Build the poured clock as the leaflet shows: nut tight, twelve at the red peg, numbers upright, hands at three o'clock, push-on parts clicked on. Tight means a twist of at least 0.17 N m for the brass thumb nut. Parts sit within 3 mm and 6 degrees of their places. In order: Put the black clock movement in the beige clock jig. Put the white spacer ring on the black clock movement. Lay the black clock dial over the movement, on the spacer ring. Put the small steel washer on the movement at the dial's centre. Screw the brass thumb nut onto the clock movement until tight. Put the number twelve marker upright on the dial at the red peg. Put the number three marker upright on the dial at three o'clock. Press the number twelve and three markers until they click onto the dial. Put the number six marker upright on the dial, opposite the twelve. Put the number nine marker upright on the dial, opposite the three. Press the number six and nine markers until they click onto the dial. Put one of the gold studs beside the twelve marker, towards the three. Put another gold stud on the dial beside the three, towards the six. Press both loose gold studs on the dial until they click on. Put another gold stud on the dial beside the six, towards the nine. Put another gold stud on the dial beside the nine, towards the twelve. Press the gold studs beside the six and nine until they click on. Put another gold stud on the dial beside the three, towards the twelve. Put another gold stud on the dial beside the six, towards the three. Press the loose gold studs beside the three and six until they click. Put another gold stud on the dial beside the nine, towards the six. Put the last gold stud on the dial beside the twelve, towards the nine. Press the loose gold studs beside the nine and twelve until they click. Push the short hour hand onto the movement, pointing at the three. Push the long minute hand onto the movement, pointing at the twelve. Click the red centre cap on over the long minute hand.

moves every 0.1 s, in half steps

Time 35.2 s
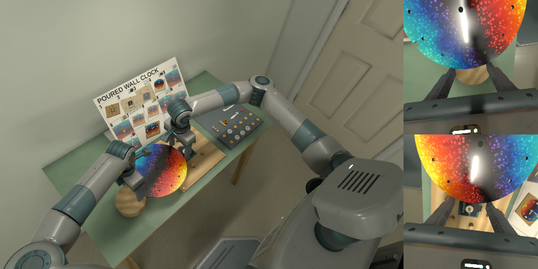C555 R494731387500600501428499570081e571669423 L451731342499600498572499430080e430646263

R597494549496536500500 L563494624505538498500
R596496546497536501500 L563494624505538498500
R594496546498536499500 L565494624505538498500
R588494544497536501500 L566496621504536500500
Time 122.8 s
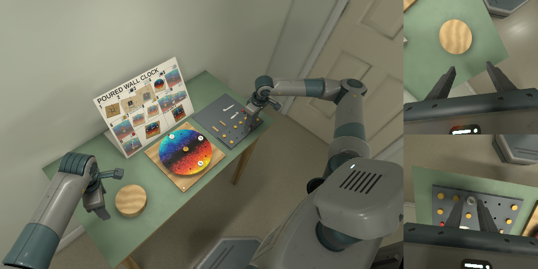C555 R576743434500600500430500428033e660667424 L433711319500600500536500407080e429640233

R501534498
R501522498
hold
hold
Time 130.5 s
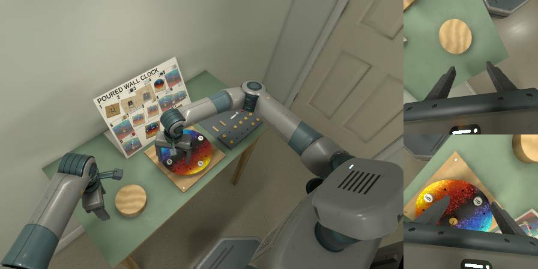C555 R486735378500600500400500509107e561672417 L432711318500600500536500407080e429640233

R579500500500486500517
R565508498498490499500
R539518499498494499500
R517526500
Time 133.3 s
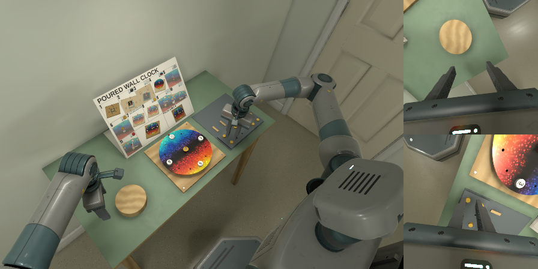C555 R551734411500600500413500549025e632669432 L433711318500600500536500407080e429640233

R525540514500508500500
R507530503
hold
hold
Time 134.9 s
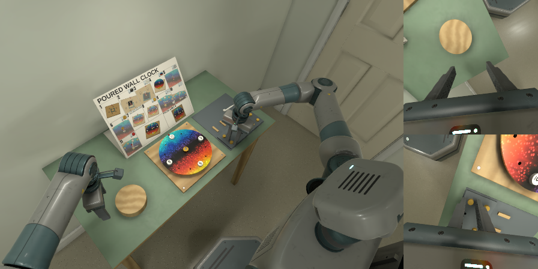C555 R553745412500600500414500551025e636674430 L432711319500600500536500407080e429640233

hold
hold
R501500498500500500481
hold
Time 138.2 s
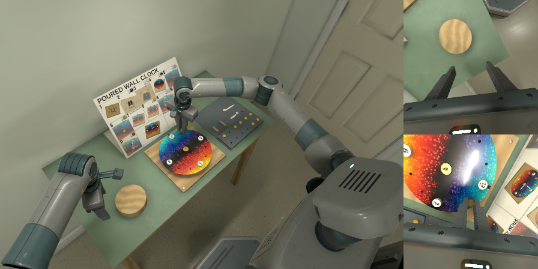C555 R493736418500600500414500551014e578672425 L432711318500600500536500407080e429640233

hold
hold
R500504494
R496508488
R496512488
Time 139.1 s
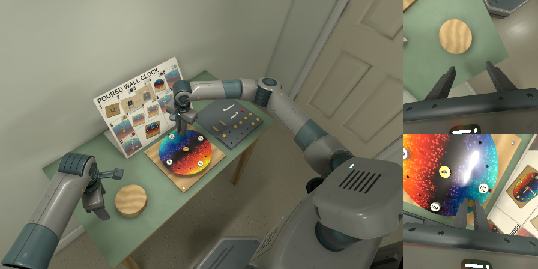C555 R492739417500600500414500551014e577673425 L432711318500600500536500407080e429640233

hold
R503500499
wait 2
R503500499500500500511
hold
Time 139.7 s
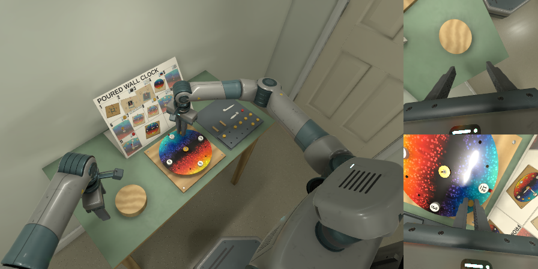C555 R492740417500600500414500551014e577674425 L432711318500600500536500407080e429640233

hold
hold
R503488499
R503472499
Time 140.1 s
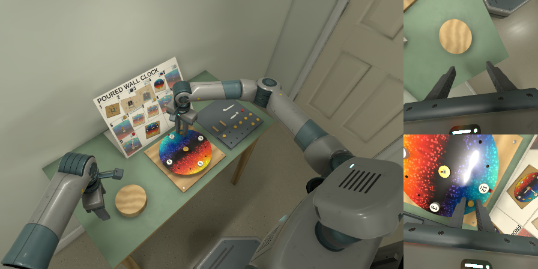C555 R492740417500600500414500551025e577674425 L432711318500600500536500407080e429640233

R517458500
R538454501
R571466505
R602486506
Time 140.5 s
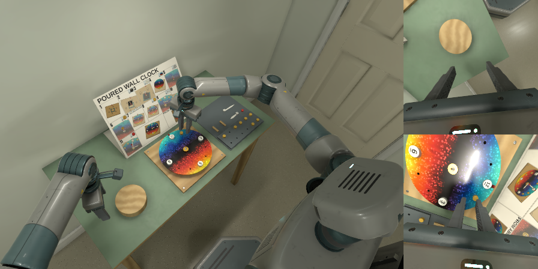C555 R498733417500600500414500551025e583670427 L432711318500600500536500407080e429640233

R625502508
R633510509
R636510508e625500519
R636510508
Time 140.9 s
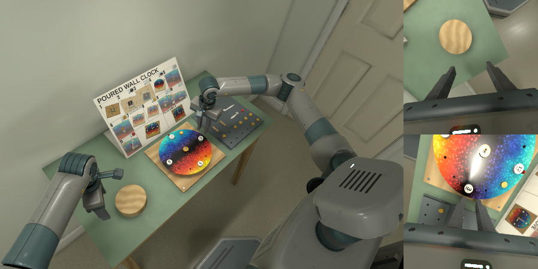C555 R520734419499600500414499551025e604671432 L432711318500600500536500407080e429640233

R629510508
R619510506
R594516505
R561524502
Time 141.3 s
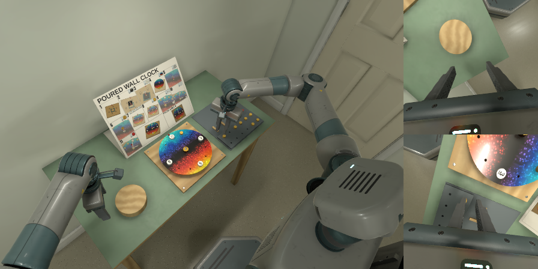C555 R541736420499600500414499551025e626671432 L433711318500600500536500407080e429640233

R530524500
hold
hold
hold
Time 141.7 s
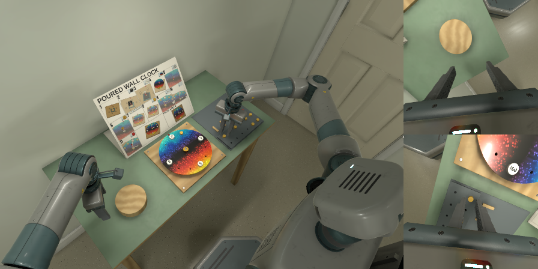C555 R545739421500600500414500551025e629672432 L432711319500600500536500407080e429640233

hold
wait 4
R501514498
R501530498
R501540498
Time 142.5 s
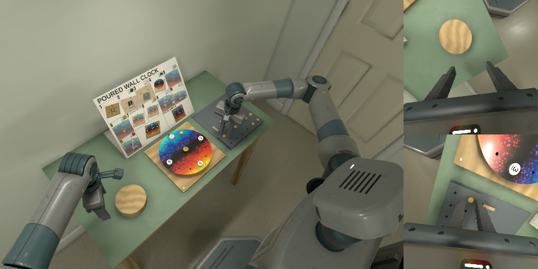C555 R545742420500600500414500551025e629673432 L432711318500600500536500407080e429640233

R501536498
R501522498
hold
hold
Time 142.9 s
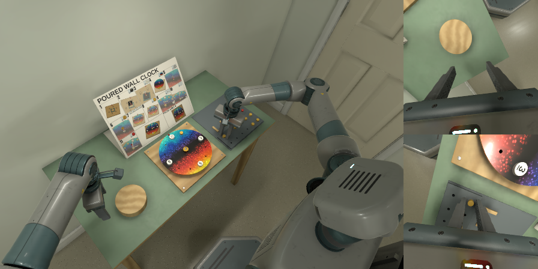C555 R545747420500600500414500551025e629675431 L432711319500600500536500407080e429640233

R501498498500500500481
hold
hold
hold
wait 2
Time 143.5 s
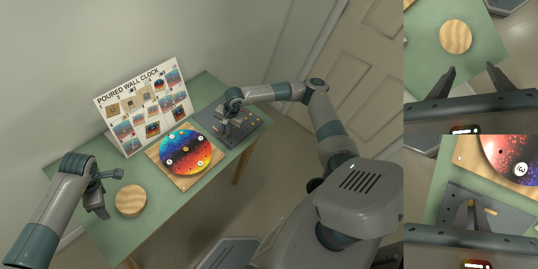C555 R544747420500600500414500551014e629675431 L432711318500600500536500407080e429640233

R501480498
R498462495
R484442486
R467436468
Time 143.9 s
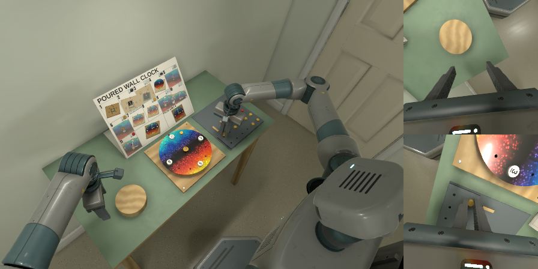C555 R543740419500600500414500551014e628673432 L433711319500600500536500407080e429640233

R439450445e423482507
R417468426
R408486421
R415492426
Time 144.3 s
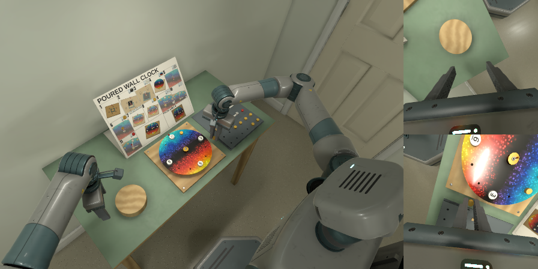C555 R529735407501600500414501551014e612671432 L432711318500600500536500407080e429640233

R439502445
R464508465
R487508484
hold
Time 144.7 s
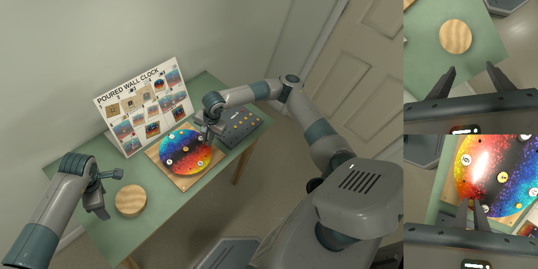C555 R522736401501600500414501551014e601673431 L432711318500600500535500407080e429640233

hold
hold
R498504493
R495510490
R495512490
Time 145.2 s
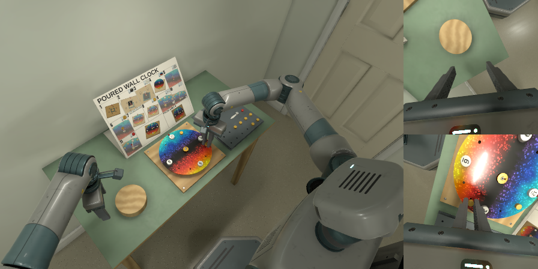C555 R522737401500600500414500551014e601673431 L432711318500600500536500407080e429640233

R498512493
R501512496
R503514499
hold
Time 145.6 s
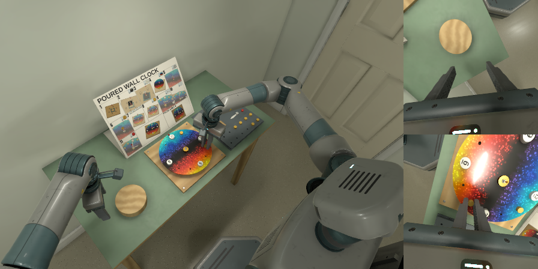C555 R521739400500600500414500551014e600675431 L432711318500600500536500407080e429640233

hold
hold
R501500498
hold
R501500498500500500511
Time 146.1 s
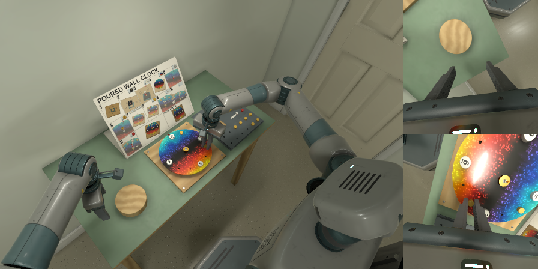C555 R521740400500600500414500551014e600675431 L432711318500600500536500407080e429640233

hold
hold
hold
R503496499
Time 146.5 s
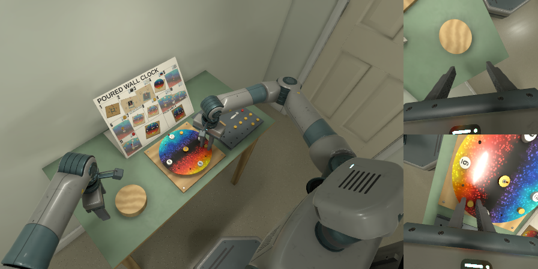C555 R521740400501600500414501551025e600675431 L432711318500600500536500407080e429640233

R503484499
R499472502502500501540
R488470508502500501540
R473476516500500500540
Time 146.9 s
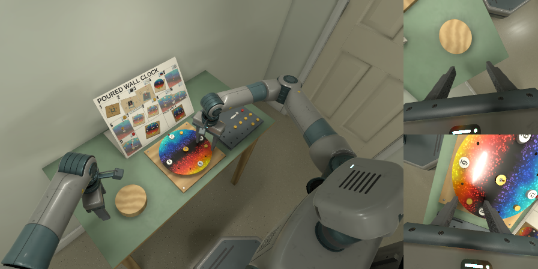C555 R520736401500600500414500551077e599674431 L432711318500600500536500407080e429640233

R451488529500500500540
R435494538500500500540
R437502538500500500519
R450506531
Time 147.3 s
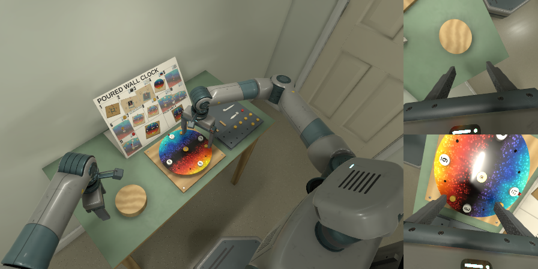C555 R509736407501600499414501551124e592673430 L432711318500600500536500407080e429640233

R472516517 L503498499
R489524507
R500530500501498503500
R503530499
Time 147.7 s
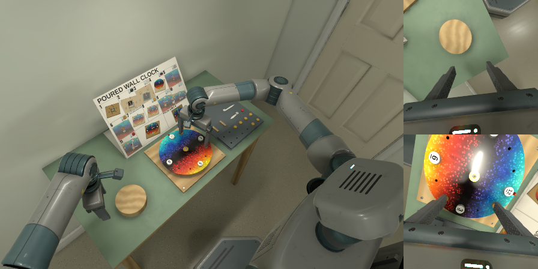C555 R507738409500600500414500551124e589674429 L432711318500600500535500407080e429640233

R503540499
R504546500
R503546499
hold
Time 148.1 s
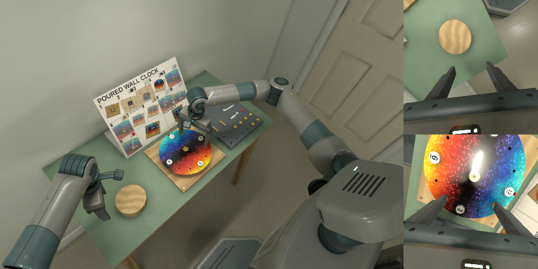C555 R507738409500600500414500551124e589674429 L433711318500600500535500407080e429640234

R504546500
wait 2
R504532500
R504514500
R508482501
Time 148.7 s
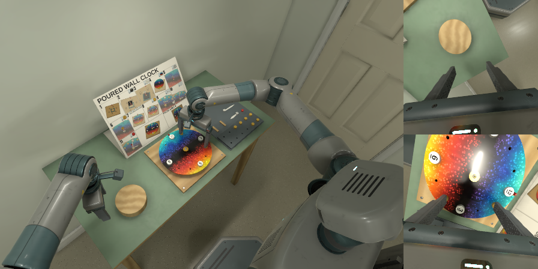C555 R507738409500600500414500551124e589674429 L432711318500600500536500407080e429640234

R515448506500500500460
R535430515500500500460e527456512
R559434524500500500460
R586466538500500500460
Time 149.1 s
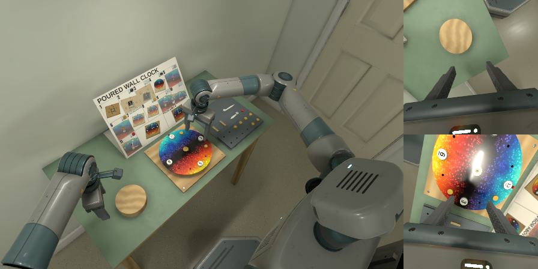C555 R511729411500600500414500551080e594669431 L432711318500600500536500407080e429640233

R601492548500500500460
R608510555500500500476
R610516554
R612516555
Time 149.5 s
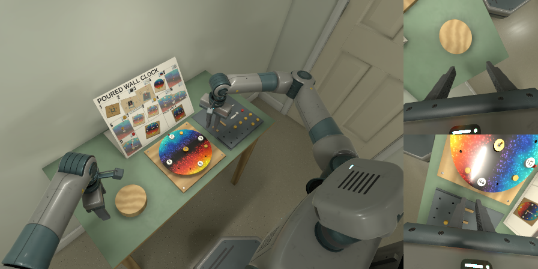C555 R529729420500600500414500551024e613668433 L432711319500600500536500407080e429640233

R612514555
R610514554
R607516551
R596520546
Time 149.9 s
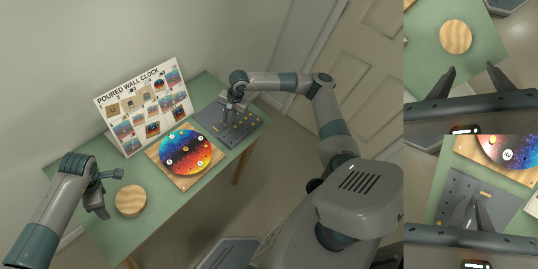C555 R549732430500600500414500551024e634669431 L433711318500600500536500407080e429640233

R578526538
R549532523
R524534511e517502496
R507524503e503504499
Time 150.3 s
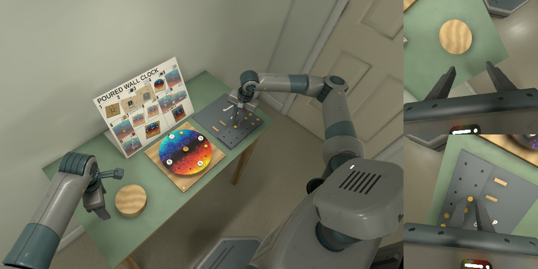C555 R559738435500600500414500551024e644669429 L433711319500600500536500407080e429640233

Re496502500
hold
R501498498500500500500
hold
R501500498
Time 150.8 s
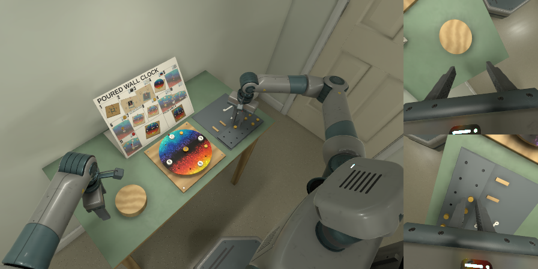C555 R559739435500600500414500551024e644669429 L432711319500600500536500407080e429640233

R501514498
R501528496
R501538496
R501536498
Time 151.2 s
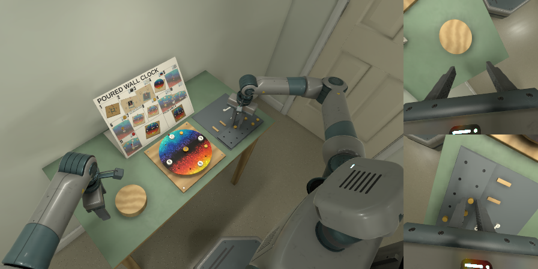C555 R559743435500600500414500551024e644671429 L432711319500600500536500407080e429640233

R503522499
R501510498
hold
R501498498500500500482
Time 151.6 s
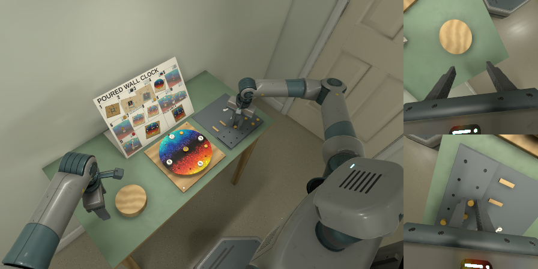C555 R559747435500600500414500551024e644672429 L432711319500600500536500407080e429640233

hold
hold
hold
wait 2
R501482498
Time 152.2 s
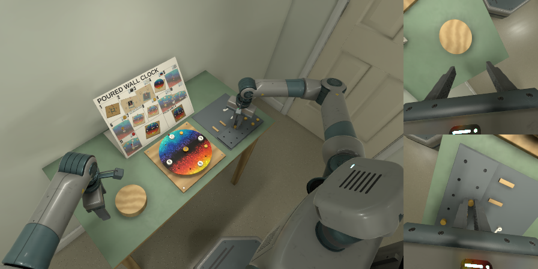C555 R559746435500600500414500551014e644672429 L432711319500600500536500407080e429640233

R500464496
R489444483
R474434467
R450446441
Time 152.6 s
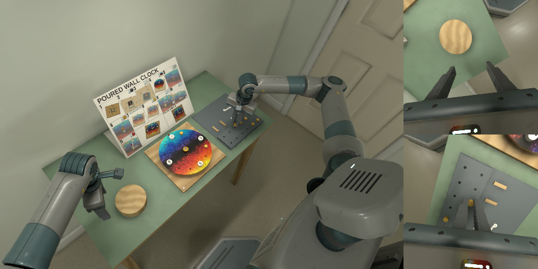C555 R557737432500600500414500551014e643670429 L433711319500600500536500407080e429640233

R432466419e423498516
R419484403e402502517
R416488398
R414490398
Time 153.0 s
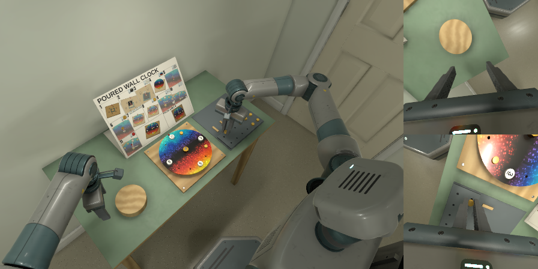C555 R542734416500600500414500551014e628670432 L432711319500600500536500407080e429640233

R416490398
R416490398
R416490400
R416490400
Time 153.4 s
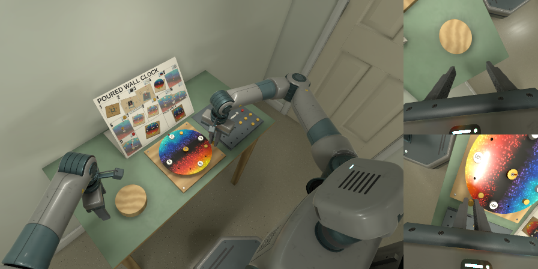C555 R527733398501600500414500551014e607672432 L432711319500600500536500407080e429640233

R416492400e374502479
R416492398
R417492401
R427498411
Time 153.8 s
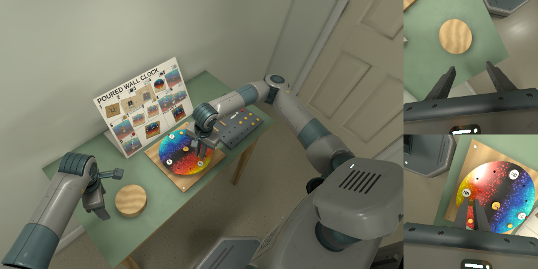C555 R512731381501600500414501551014e585672428 L432711318500600500536500407080e429640233

R439504428
R462518452
R482528474
R496524492
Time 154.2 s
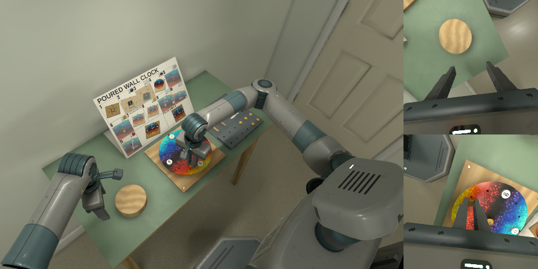C555 R505735372501600500414501551014e573674423 L432711318500600500536500407080e429640233

hold
hold
hold
R503498499
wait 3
R504498500
hold
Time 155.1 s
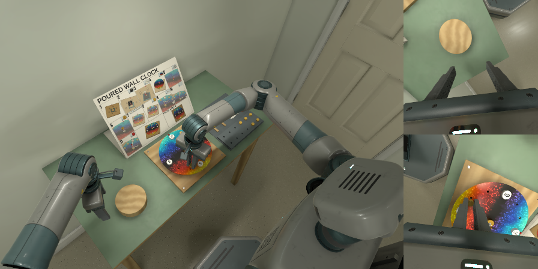C555 R505736373500600500414500551014e573675423 L432711318500600500536500407080e429640233

hold
hold
R498504495
R495510490
R495512490
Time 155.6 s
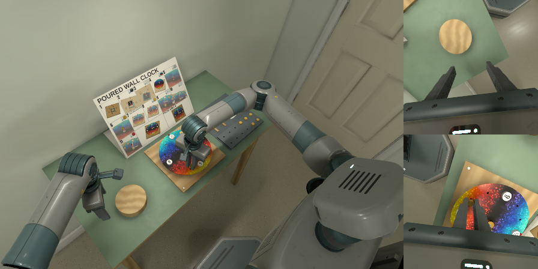C555 R505737372500600500414500551014e572676422 L432711318500600500536500407080e429640233

R498512493
R501512498
R503514499
R504510501
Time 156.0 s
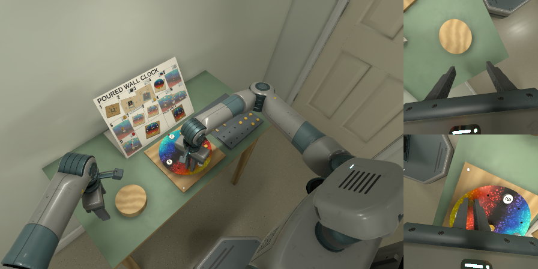C555 R504739371500600500414500551014e572677422 L432711318500600500536500407080e429640233

hold
hold
hold
R503500499500500500511
hold
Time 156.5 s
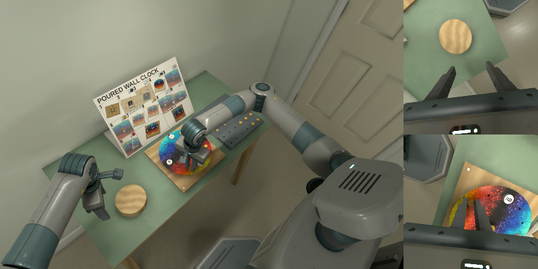C555 R504740371500600500414500551019e572678422 L432711318500600500536500407080e429640233

R502496501
R502482501
R505464504
R516450514
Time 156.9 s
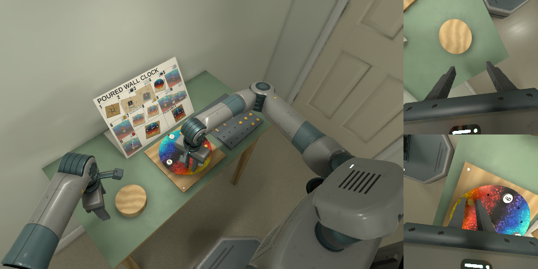C555 R504738371500600500414500551025e572676422 L432711318500600500536500407080e429640233

R531448533
R554464556
R571484580
R584500591
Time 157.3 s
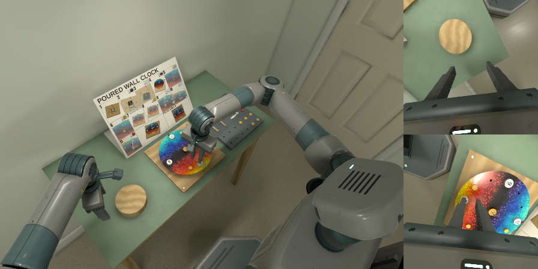C555 R512731380500600500414500551025e582672427 L432711318500600500536500407080e429640233

R588506597
R588506597
R587506599e621488519
R588504597
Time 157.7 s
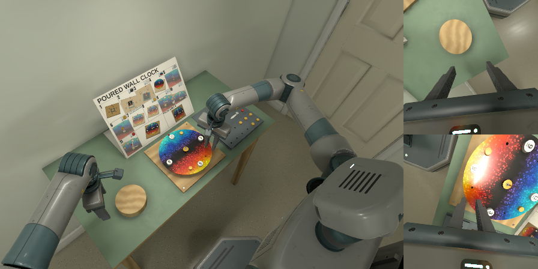C555 R527732397500600499414500551025e604672432 L432711318500600500536500407080e429640233

R588504597
R588504597
R587506599
R587506599
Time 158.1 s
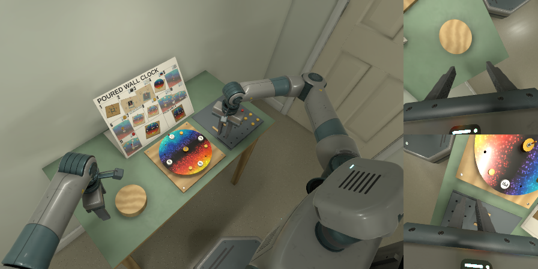C555 R542733415500600499414500551025e626670432 L432711318500600500536500407080e429640233

R588506597
R586506596
R585506593
R579506587
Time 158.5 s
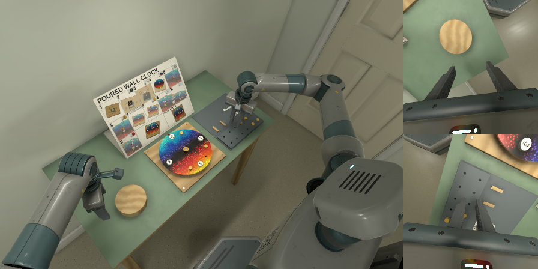C555 R558735432500600499414500551025e643669429 L433711319500600500536500407080e429640233

R566510574
R546518549e529494492
R524524526
R509518510
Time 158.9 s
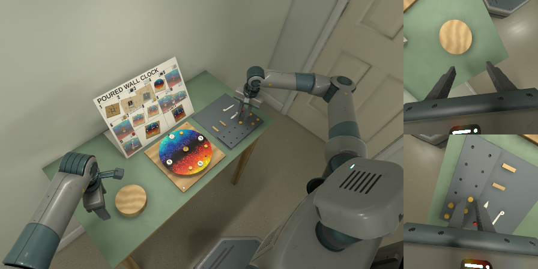C555 R566737442500600499414501551025e650668427 L433711319500600500536500407080e429640233

hold
R501502498
hold
hold
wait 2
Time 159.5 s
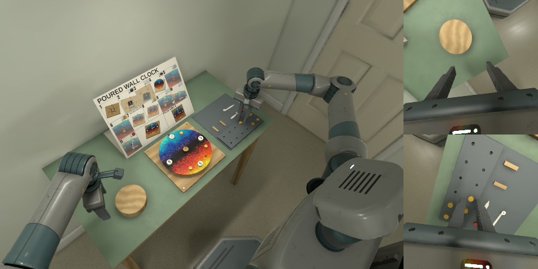C555 R567739443500600500414500551025e651668427 L432711319500600500536500407080e429640233

hold
R500496496
hold
hold
R499498497
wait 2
